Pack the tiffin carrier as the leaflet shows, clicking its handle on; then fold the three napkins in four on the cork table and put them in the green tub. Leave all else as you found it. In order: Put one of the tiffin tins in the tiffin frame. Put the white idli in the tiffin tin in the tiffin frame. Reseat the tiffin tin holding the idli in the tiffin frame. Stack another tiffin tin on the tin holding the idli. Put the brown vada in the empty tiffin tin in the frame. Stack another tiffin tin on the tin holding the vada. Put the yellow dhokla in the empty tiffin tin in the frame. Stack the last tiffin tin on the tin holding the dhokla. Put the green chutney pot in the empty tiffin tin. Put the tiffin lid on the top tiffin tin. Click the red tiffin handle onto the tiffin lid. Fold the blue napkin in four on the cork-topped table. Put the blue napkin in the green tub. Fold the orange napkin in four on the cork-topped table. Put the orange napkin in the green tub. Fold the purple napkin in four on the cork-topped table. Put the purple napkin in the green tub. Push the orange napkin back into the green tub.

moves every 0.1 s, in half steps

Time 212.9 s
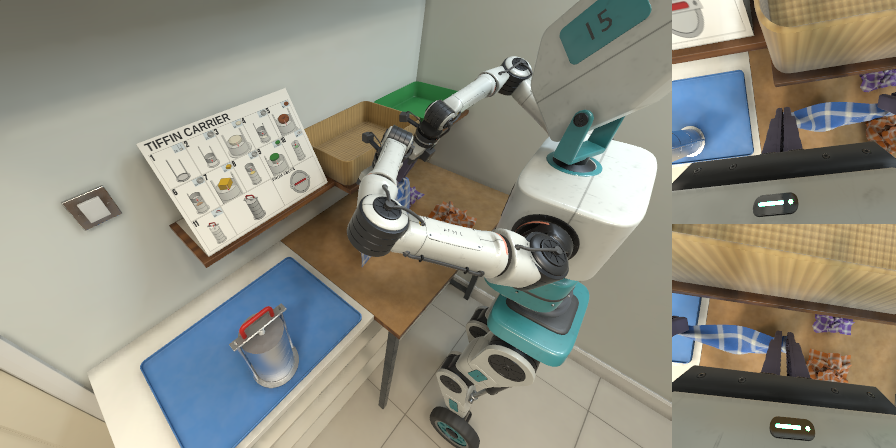C543 R548653469473592527571500570009e628582493 L515653437473592527571500570002e514588346

R510526489 L510526489500500498500
R513532486498500499500 L515534486
R518536481 L518536481498500499500
R523536478497500497500 L521536478497500497500
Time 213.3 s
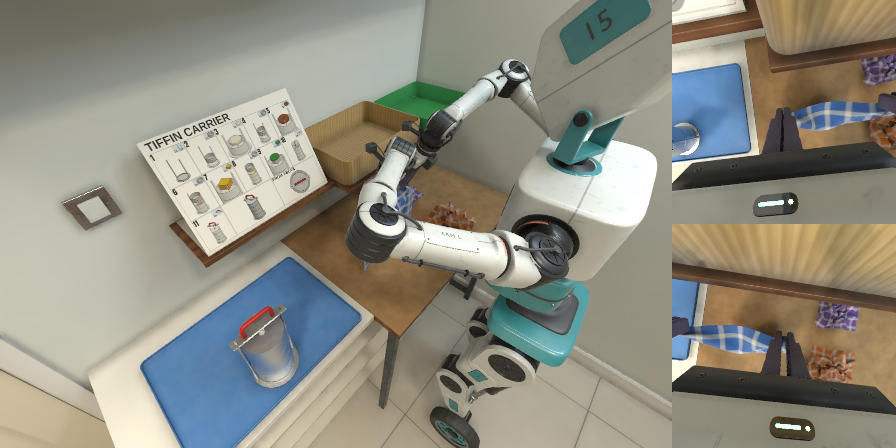C543 R551659466474593526571500570009e627584494 L518659434474593526571500571002e513591345

R525534475497500497500 L525534475497500497500
R525534475497500497500 L525534475497500497500e498504492
R525534475497498497500 L525534475497500497500
R525534475495498497500 L525534475495500497500
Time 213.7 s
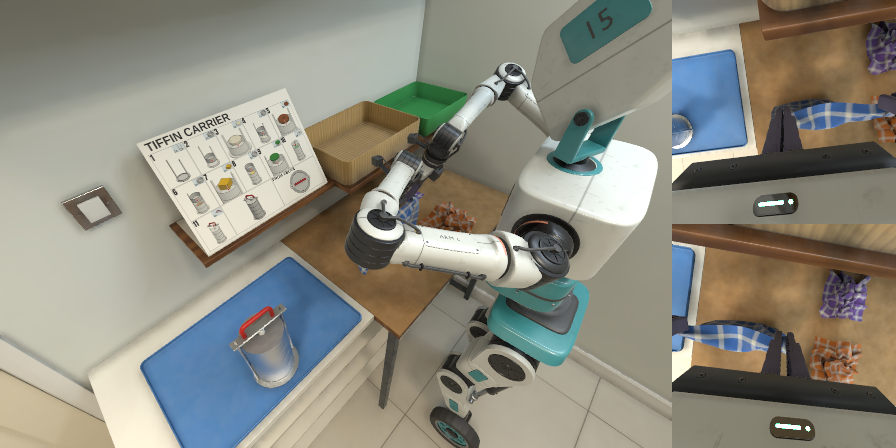C543 R557667461476594524571500571009e626586495 L524667429476594524571500571002e512593343

R525534475495500497500 L525534475495500497500
R525534477497500497500 L525534475497500497500
R525534475497500497500 L525536475497500497500
R524534473497500497500 L523534476497500497500
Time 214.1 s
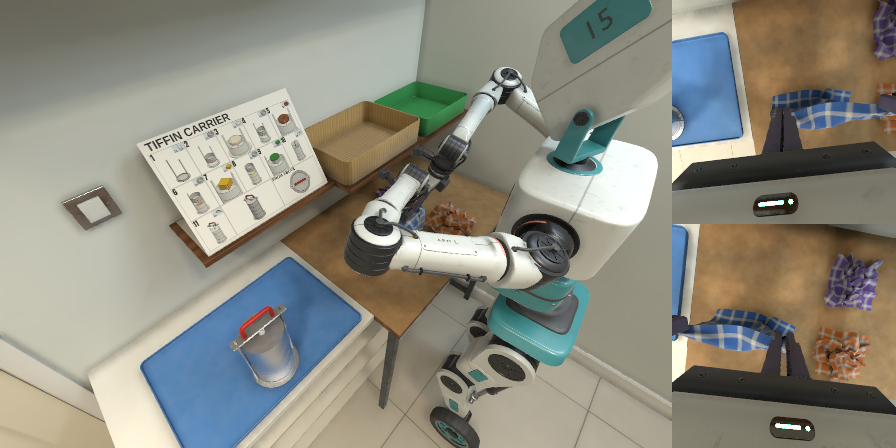C543 R562675455478595521571500571009e625590495 L529675423478595522571500571002e512596342

R523534476497500497500e488508495 L525534475497500497500
R525534475497500497500 L525534475497500497500
R525534475497500497500 L525534475497500497500
R525534475497500497500 L525534477497500497500
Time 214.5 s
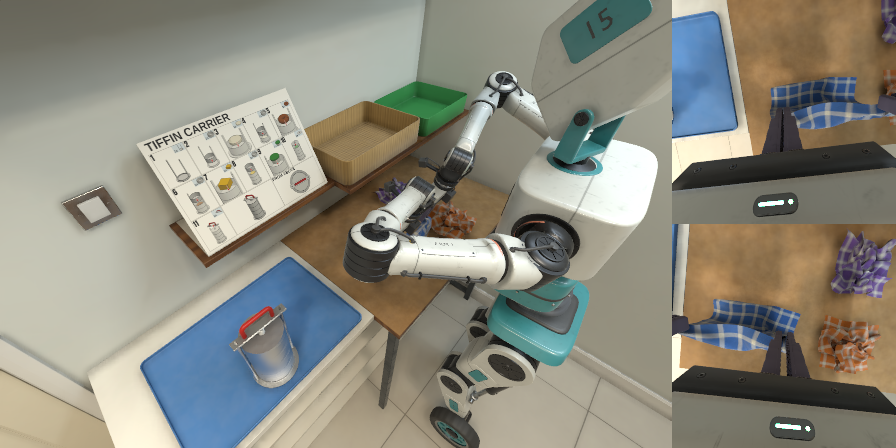C543 R568682450480596520571500571009e622592494 L535683418481596520571500571002e511600341

R525534477497500497500 L525534477497500497500
R525534475495500497500 L525534475495500497500e496510501
R523534476495500497500 L525534475e497508503
R525534475497500497500 L525534475497500497500
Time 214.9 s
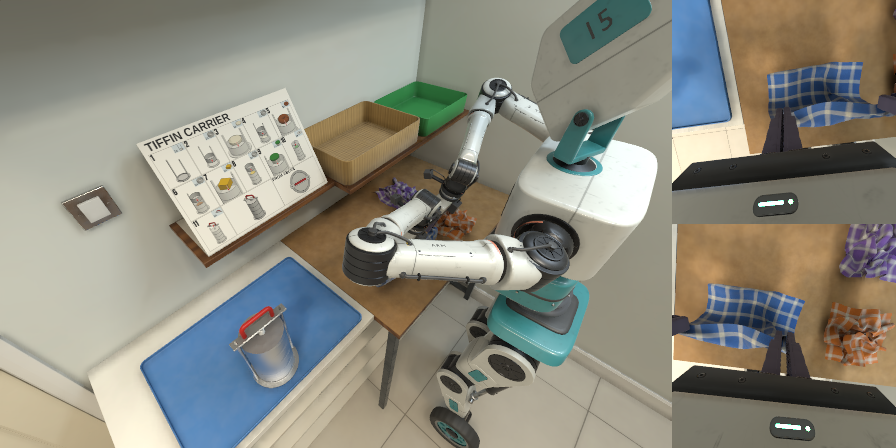C543 R573690444483597517571500570009e619597494 L540690412482597518571500571002e510602342

R525534475497500497500 L525534475497500497500
R523534478 L521534478497500497500
R515532486 L515532486
R503532495502500501500 L503532495500500502500
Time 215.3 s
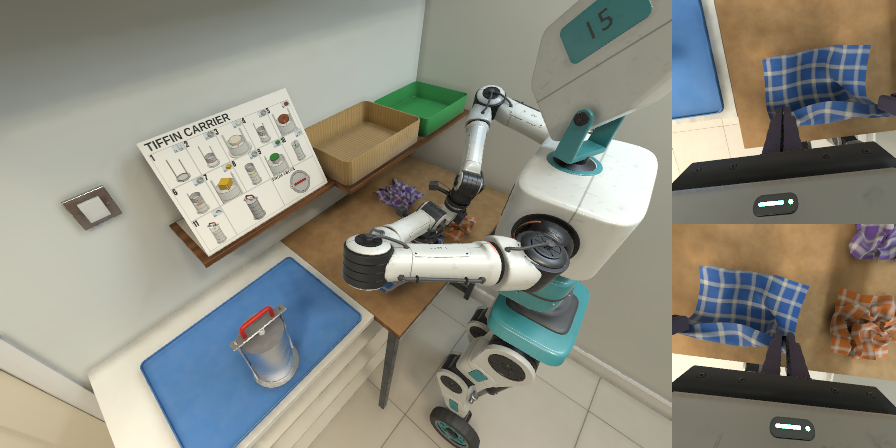C543 R578698440484597516571500571009e616601492 L545698408485598516571500571002e510607343

R488532511505500505500 L488532511506500507500
R477532524508500506500e490512492 L477532524508500508500
R472530528508500508500e493510496 L472530528510500508500
R470528528509500510500e493514496 L470528528511500510500e500514510
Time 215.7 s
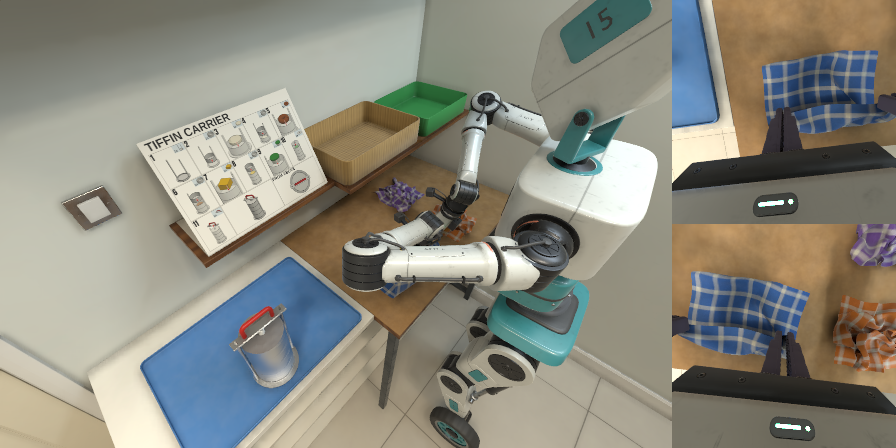C543 R573705444480596521571500570009e614605491 L541705412480596521571500571002e509612345

R470524530509500512500e495514497 L470524530511500512500
R469522532511500512500e492514494 L469522532511500512500
R468522531511500512500e489514490 L468522531511500512500
R468522531511500512500 L468522531511500512500
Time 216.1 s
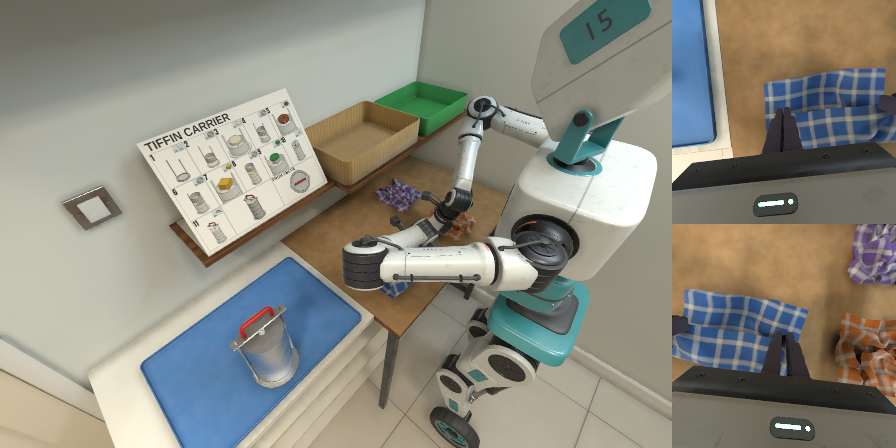C543 R567710451472592528571500570009e612608489 L534710419471591529571500571002e509616348

R472520530511500510500 L472520530511502510500
R475518525509500510500 L476518527510500508500
R482512517506500507500 L480512517508500506500
R488506511505500505500 L488506511503500505500
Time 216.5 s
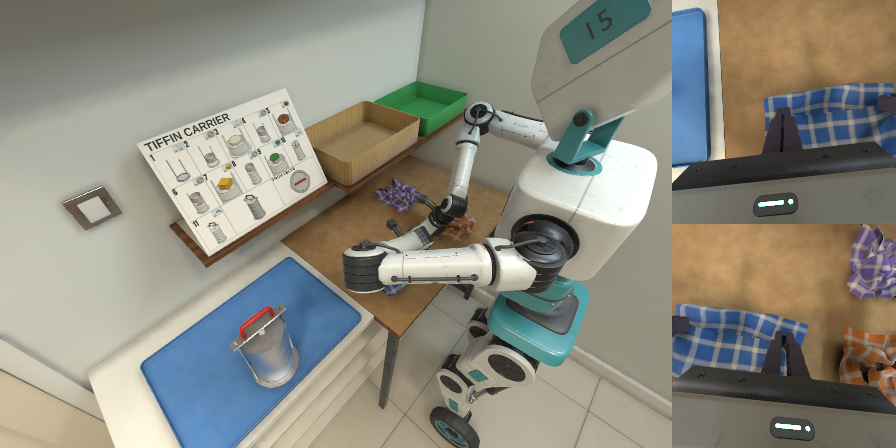C543 R561714456466587534571500570009e611612488 L528714424466587535571500570002e510620349

R495504505 L495502505
R499502502
hold
hold
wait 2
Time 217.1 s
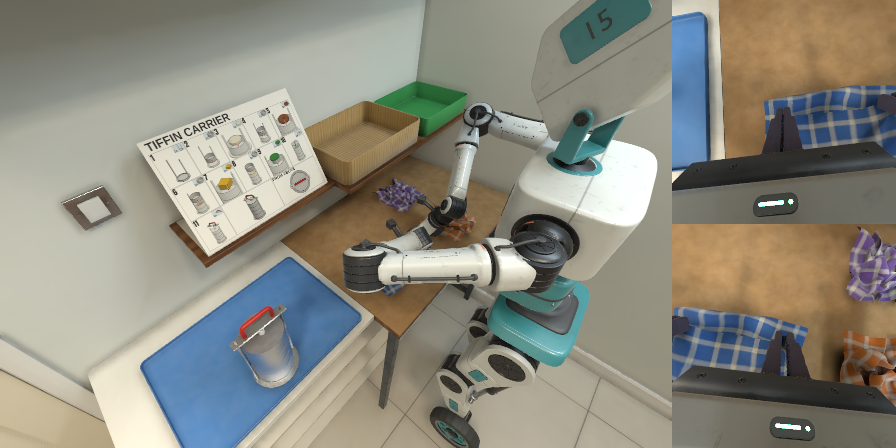C543 R560714457465587536571500570009e610612488 L528715425465587535571500571002e510621350

R497500503 L497502503502500501500
R494502508 L492502508
R489504513502500501500 L485504514
R486506518 L482504519500500502500
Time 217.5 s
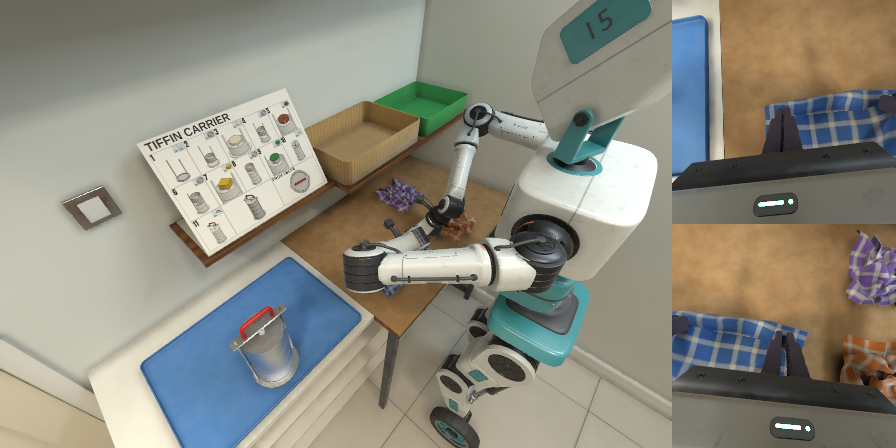C543 R559715459464586536571500570009e611612488 L525715427464586536571500571002e510621350

R484506518502500501500 L483506521502500501500e500500510
R483508521503500503500 L481506521502500501500e501498512
R484510516 L480508519503502503500e500500508
R487514514 L484514516
